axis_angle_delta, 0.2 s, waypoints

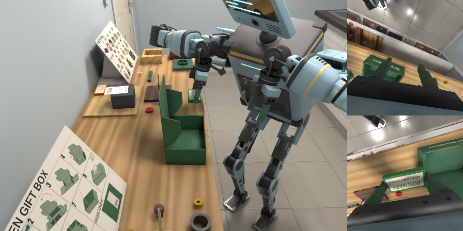R 390 -158 141, 16 -15 -98, 71 70 1, 98. L 406 146 186, 19 -12 -97, 55 83 1, 70. Base. Camera 1161 546 729, -56 -62 -56, -72 69 -4

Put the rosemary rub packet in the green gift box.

right position: 2.0 4.5 -0.7; rotation: 0.67 0.33 -0.67 1.1; gripper: 9.6
left position: 0.0 0.0 -0.1
base: 0.0 0.0 0.0
